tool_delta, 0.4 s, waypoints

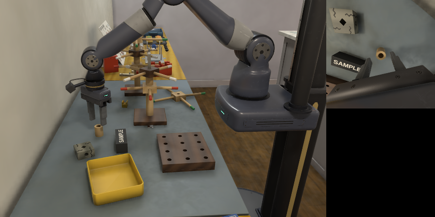R -231 457 932, 0 100 0, -77 0 64, 53. Base. Camera 1323, 0 40 91, 100 -1 0

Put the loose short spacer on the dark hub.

R498499539 B500500500
